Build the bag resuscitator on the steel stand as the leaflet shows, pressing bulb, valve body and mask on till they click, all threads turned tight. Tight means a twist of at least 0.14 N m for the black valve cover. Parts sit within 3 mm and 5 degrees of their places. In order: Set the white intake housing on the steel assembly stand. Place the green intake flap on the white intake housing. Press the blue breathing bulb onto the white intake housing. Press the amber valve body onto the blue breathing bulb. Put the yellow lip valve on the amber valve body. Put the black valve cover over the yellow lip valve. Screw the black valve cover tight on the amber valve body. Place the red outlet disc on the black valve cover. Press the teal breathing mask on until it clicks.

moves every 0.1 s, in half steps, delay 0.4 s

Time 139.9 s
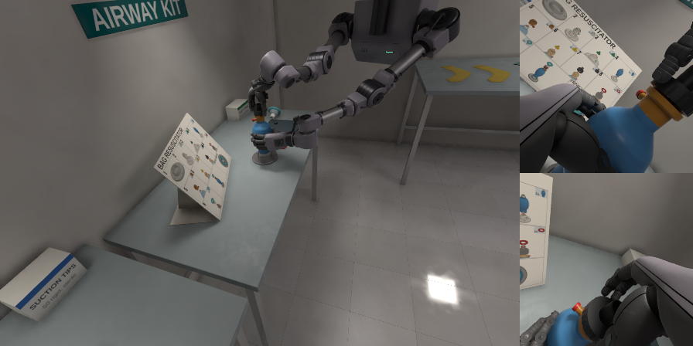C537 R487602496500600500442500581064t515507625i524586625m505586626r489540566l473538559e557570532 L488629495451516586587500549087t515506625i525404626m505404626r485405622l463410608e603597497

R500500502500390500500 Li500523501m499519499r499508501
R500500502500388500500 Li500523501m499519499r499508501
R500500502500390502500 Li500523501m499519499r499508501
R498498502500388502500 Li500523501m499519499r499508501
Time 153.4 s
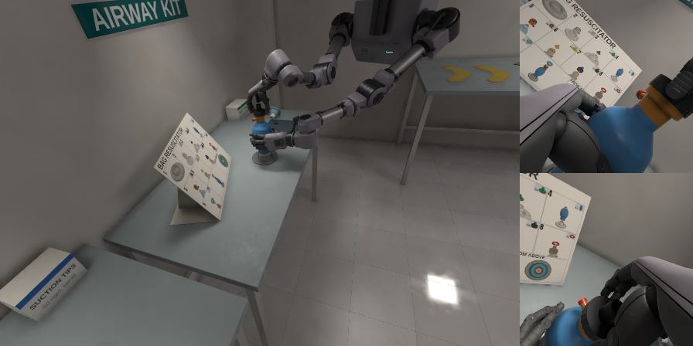C537 R487602496499600500419499558063t511507624i524584626m505585626r488542559l472539553e562583535 L488629495451515586587500549096t515515621i526396625m505393624r484394621l461403606e603597497

Lr500499499l499494495
R500484500 L510496480l499496497
R500462500 L525492452l499496497
R498444502 L537490433
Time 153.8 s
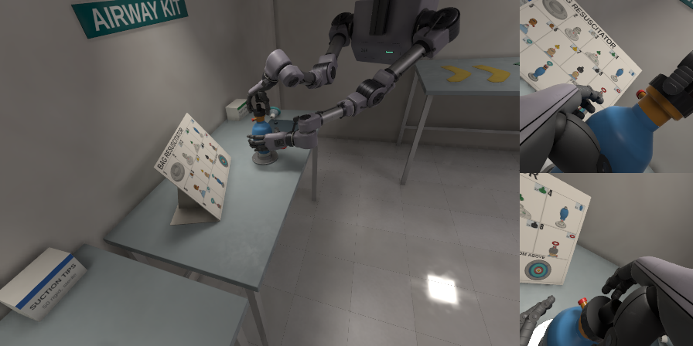C537 R487602496499600501419499558071t514504624i524589626m505589625r489540565l473538558e562583534 L488629495451515586587500549096t515526617i528380615m505381618r483381615l459391598e603597497

R498438511498500500500 L541488430l500499499
R491440535 L547490431498496498500
R482450561496500501500 L555492432497492496500
R479488578496500501500 L570496433495486495500
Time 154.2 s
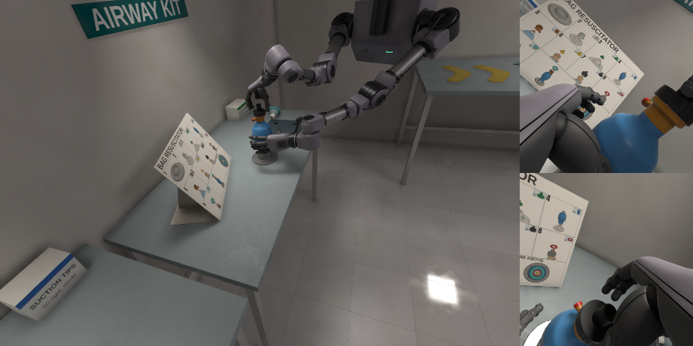C537 R487597497499600501419499558071t515504624i524590626m505589625r489540566l473538559e562581534 L491628488451516586587500549096t515526617i527381616m505381617r483381614l458387595e605599495

R479538576496500503500 L579500437492480491500
R483576567496502503500 L587502437490476490500
R488590551496502503500 L588504439490476490500
R488594541495500503500 L587502437488476490500
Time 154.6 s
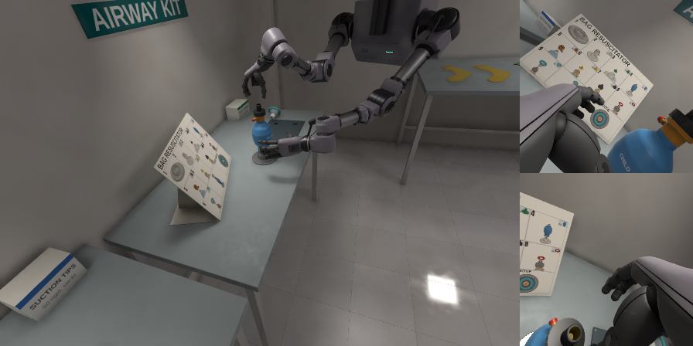C537 R483586507498600497419500558071t515504624i524590626m505589625r489540566l473538559e558582537 L504626471447519582584499554096t515526617i527381616m505381617r483381614l458388596e616610493

R489594537 L585502438488476490500
R493568526498500500500 L587504437490474490500
R498530511 L587504437492474489500
L587502435490474490500
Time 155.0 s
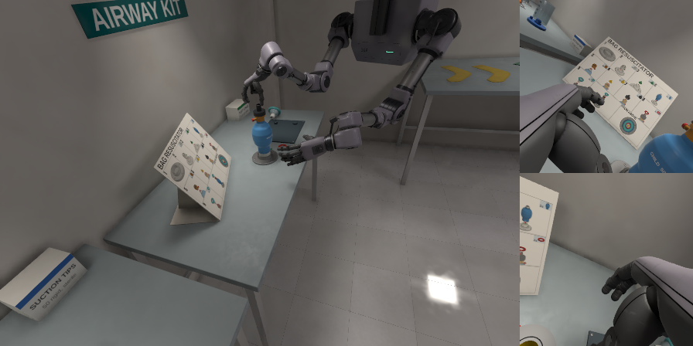C537 R481602518497600495419501559071t515504624i524590626m505589625r489540566l473538559e559595544 L520627459436529571574498567096t515526617i527381616m505381617r483381614l458387596e627619496

L583502436492476489500
L585504438493476487500
L587504437493474485500
R500500500 L583504438493474485500
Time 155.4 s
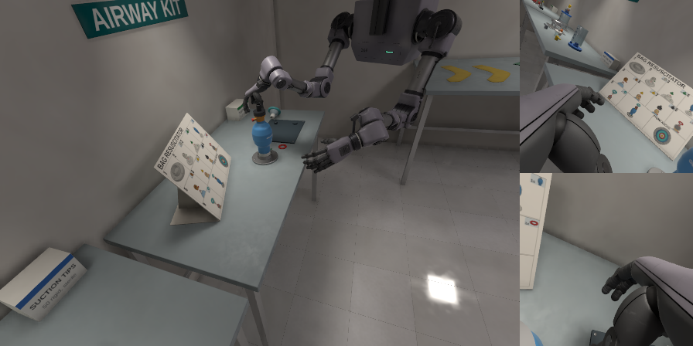C537 R479613523496600493419501558071t515504624i524590626m505589625r489540566l473538559e561604550 L539627445427540555560498580096t515526617i527381616m505381617r483381614l458387596e642627496

L583504436493476487500
L583504436493476487500
L587504435495474485500
L587504437495474485500
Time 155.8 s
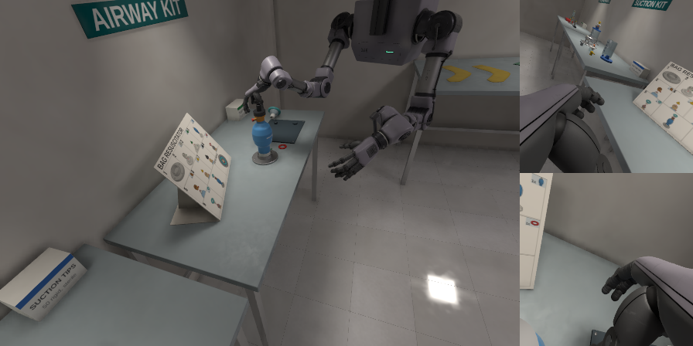C537 R479613523496600493419501558071t515504624i524590626m505589625r489540566l473538559e561604550 L557628431422550538543498590096t515526617i527381616m505381617r483381614l458387595e657630493

L583504438493474485500
L558502455496482489500
L523500483499492496500
L502500498
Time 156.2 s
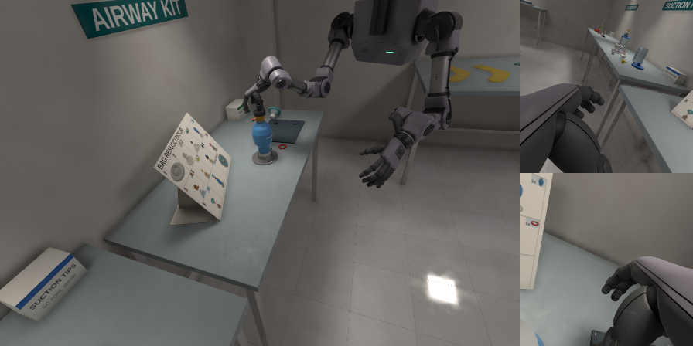C537 R479613523496600493419501558071t515504624i524590626m505589625r489540566l473538559e561604550 L575629416422559522526498597096t515526617i527381616m505381617r483381614l458387595e672629487

hold
hold
hold
hold
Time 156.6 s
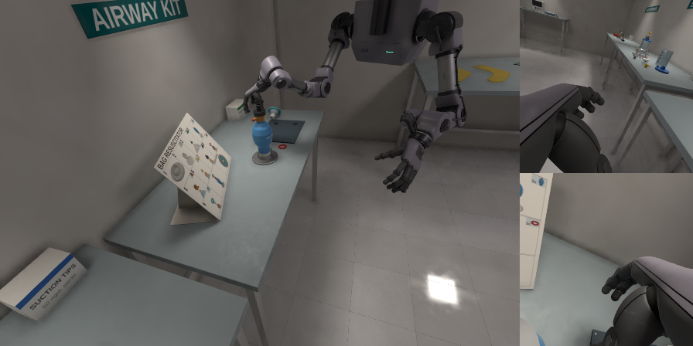C537 R479613523496600493419501559071t515504624i524590626m505589625r489540566l473538559e561604550 L586630409424564512515499599096t515526617i527381616m505381617r483381614l458387595e682626482

Rt500498500i500503500m500492498
Rt500492500i501508500m500476488
Rt500487500i501513500m500459467
Rt500486499i501512499m500466458
Rm500480463
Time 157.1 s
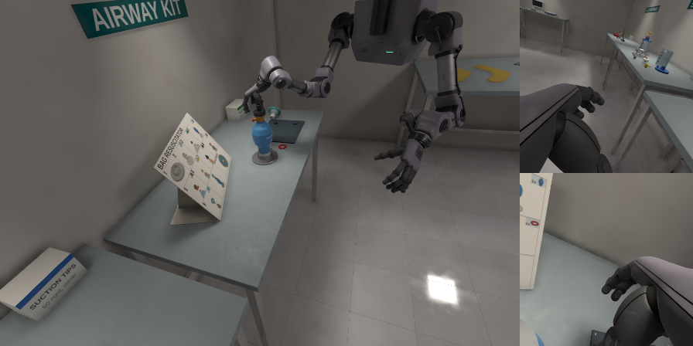C537 R479613523496600493419501559071t515504624i524590626m505589625r489540566l473538559e561604550 L585630409424564512515499599096t515526617i527381616m505381617r483381614l458387595e682626482

hold
Rm500498491
Rm500499497
hold
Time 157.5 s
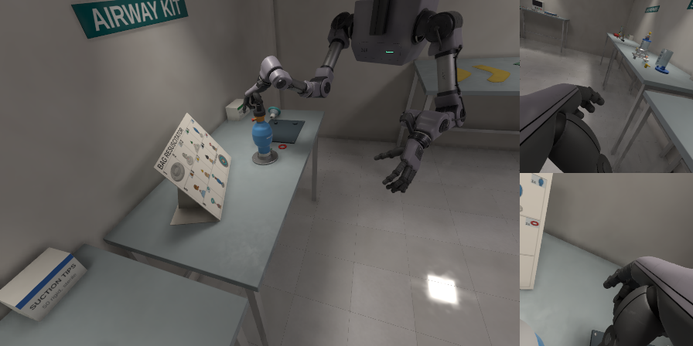C537 R479613523496600493419501559070t515492624i526603625m505550595r489540566l473538559e561604550 L585630409424564512515499599096t515526617i527381616m505381617r483381614l458387595e682626482

B499502500
B495511500
B490524500
B484538500
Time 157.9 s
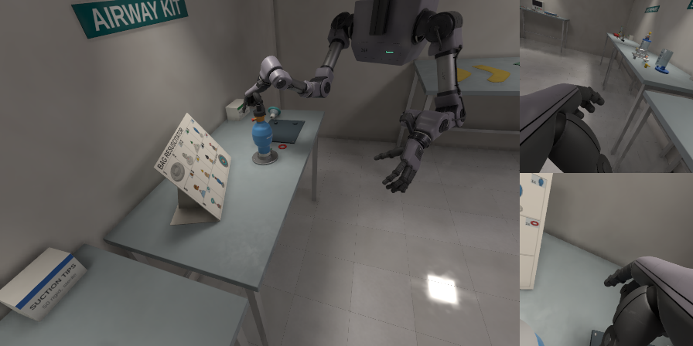C537 R479613523496600493419501559071t515488623i526605625m505544574r489540566l473538559e561604550 L585630409424564512515499599096t515526617i527381616m505381617r483381614l458387595e682626482

B480548501
B477554501
B477554501
B479549500
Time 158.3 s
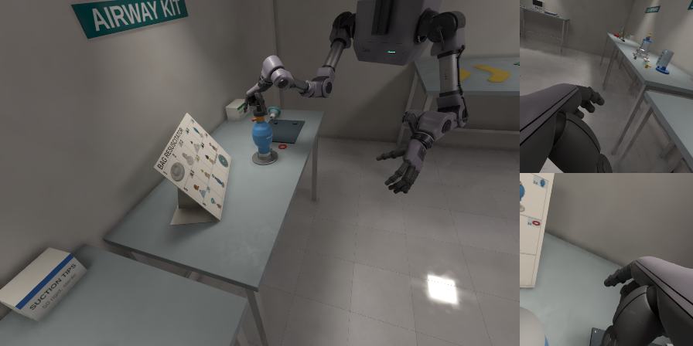C537 R483612521496600493419501559071t515488623i526605625m505543574r489540566l473538559e566604548 L589630407424564512515499599096t515526617i527381616m505381617r483381614l458387595e686626480

B483541500
B489528500
B494514500
hold
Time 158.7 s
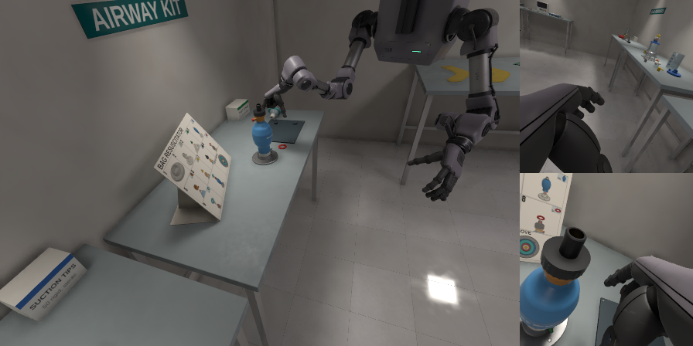C537 R505613509496600493419501558071t515488623i526605625m505543574r489540566l473538559e586604537 L611630395424564512515499599096t515526617i527381616m505381617r483381614l458387595e707626469

hold
hold
hold
hold
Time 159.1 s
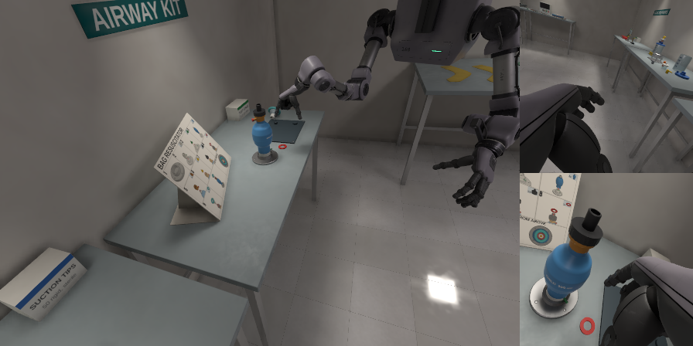C537 R518613502496600493419501558071t515488623i526605625m505543574r489540566l473538559e599604530 L624630388424564512515499599096t515526617i527381616m505381617r483381614l458387595e720626462

hold
hold
hold
hold
